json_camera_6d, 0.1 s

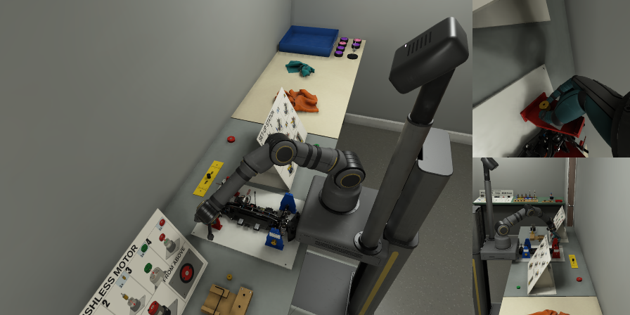R -102 254 1227, 46 36 81, -87 -3 50, 10, tips 13 23 104, 13 54 105, 5 36 61. Base. Camera 1066, -6 -73 -68
{"arm": {"position": [-0.102, 0.254, 1.227], "rotation": [-0.202, 0.934, -0.296, -0.866, -0.029, 0.499], "gripper": 0.010, "thumb": [0.013, 0.023, 0.104], "index": [0.013, 0.054, 0.105], "middle": [0.005, 0.036, 0.061]}, "base": [0.000, 0.000, 0.000]}

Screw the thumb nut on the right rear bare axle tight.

{"arm": {"position": [-0.102, 0.255, 1.229], "rotation": [-0.073, 0.915, -0.397, -0.730, 0.222, 0.646], "gripper": 0.005, "thumb": [0.013, 0.027, 0.104], "index": [0.013, 0.052, 0.105], "middle": [0.005, 0.037, 0.062]}, "base": [0.000, 0.000, 0.000]}
